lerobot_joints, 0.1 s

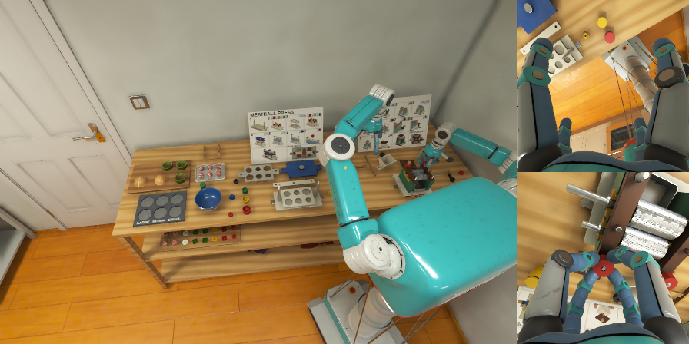R joints 29 66 -31 90 72 -87 -28, 439 -472 126, 1 1 -100, 66 75 2, 18, tips 0 -15 122, 16 0 123, 0 17 122, -15 0 122. L joints 109 16 -71 59 -75 99 -23, 468 -40 418, 1 0 -100, -1 -100 0, 126, tips 0 73 123, 73 0 123, 0 -73 123, -73 0 123. Torso joints 598. Base. Camera -163 640 1211, 62 -21 -76, -36 -93 -4
{"right_j1.pos": 29.3, "right_j2.pos": 66.4, "right_j3.pos": -31.4, "right_j4.pos": 90.4, "right_j5.pos": 71.8, "right_j6.pos": -87.3, "right_j7.pos": -28.1, "right_grip.pos": 14, "right_thumb_x.pos": 0.0, "right_thumb_y.pos": -14.5, "right_thumb_z.pos": 121.7, "right_index_x.pos": 15.5, "right_index_y.pos": 0.0, "right_index_z.pos": 122.8, "right_middle_x.pos": 0.0, "right_middle_y.pos": 16.5, "right_middle_z.pos": 122.2, "right_ring_x.pos": -15.3, "right_ring_y.pos": 0.0, "right_ring_z.pos": 122.4, "left_j1.pos": 109.1, "left_j2.pos": 16.3, "left_j3.pos": -71.4, "left_j4.pos": 59.4, "left_j5.pos": -74.9, "left_j6.pos": 99.1, "left_j7.pos": -23.1, "left_grip.pos": 100, "left_thumb_x.pos": 0.0, "left_thumb_y.pos": 72.7, "left_thumb_z.pos": 123.1, "left_index_x.pos": 72.8, "left_index_y.pos": 0.0, "left_index_z.pos": 123.1, "left_middle_x.pos": 0.0, "left_middle_y.pos": -72.8, "left_middle_z.pos": 123.1, "left_ring_x.pos": -72.8, "left_ring_y.pos": 0.0, "left_ring_z.pos": 123.1, "t1.pos": 598.4, "forward.pos": 0.0, "left.pos": 0.0, "turn_left.pos": 0.0}

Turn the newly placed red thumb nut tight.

{"right_j1.pos": 28.0, "right_j2.pos": 64.9, "right_j3.pos": -28.4, "right_j4.pos": 90.2, "right_j5.pos": 70.1, "right_j6.pos": -88.9, "right_j7.pos": -0.7, "right_grip.pos": 2, "right_thumb_x.pos": 0.0, "right_thumb_y.pos": 1.5, "right_thumb_z.pos": 112.2, "right_index_x.pos": -12.0, "right_index_y.pos": 0.0, "right_index_z.pos": 103.8, "right_middle_x.pos": 1.0, "right_middle_y.pos": -9.0, "right_middle_z.pos": 106.2, "right_ring_x.pos": 11.1, "right_ring_y.pos": 0.0, "right_ring_z.pos": 105.4, "left_j1.pos": 109.1, "left_j2.pos": 16.3, "left_j3.pos": -71.4, "left_j4.pos": 59.3, "left_j5.pos": -75.0, "left_j6.pos": 99.1, "left_j7.pos": -23.2, "left_grip.pos": 100, "left_thumb_x.pos": 0.0, "left_thumb_y.pos": 72.7, "left_thumb_z.pos": 123.1, "left_index_x.pos": 72.8, "left_index_y.pos": 0.0, "left_index_z.pos": 123.1, "left_middle_x.pos": 0.0, "left_middle_y.pos": -72.8, "left_middle_z.pos": 123.1, "left_ring_x.pos": -72.8, "left_ring_y.pos": 0.0, "left_ring_z.pos": 123.1, "t1.pos": 598.4, "forward.pos": 0.0, "left.pos": 0.0, "turn_left.pos": 0.0}
